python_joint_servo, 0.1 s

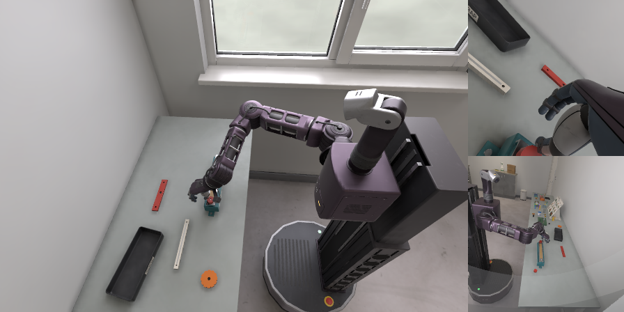R joints 90 27 -102 102 49 -73 87, 548 -33 72, 0 0 -100, 100 -4 0, 26, tips 5 22 103, 20 61 105, 6 62 105, -8 34 55, -18 33 50. Torso joints 601. Base. Camera 340 425 942, 8 -62 -78, -100 -9 -4
arm.servo_j([1.565, 0.478, -1.777, 1.787, 0.859, -1.281, 1.519])
arm.gripper.move(0.026)
arm.move_thumb(0.005, 0.022, 0.103)
arm.move_index(0.020, 0.061, 0.105)
arm.move_middle(0.006, 0.062, 0.105)
arm.move_ring(-0.008, 0.034, 0.055)
arm.move_little(-0.018, 0.033, 0.050)
torso.move(0.601)
base.move(0.000, 0.000, 0.000)

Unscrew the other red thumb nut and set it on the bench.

arm.servo_j([1.561, 0.463, -1.773, 1.832, 0.845, -1.323, 1.568])
arm.gripper.move(0.028)
arm.move_thumb(0.013, 0.020, 0.104)
arm.move_ring(-0.008, 0.034, 0.054)
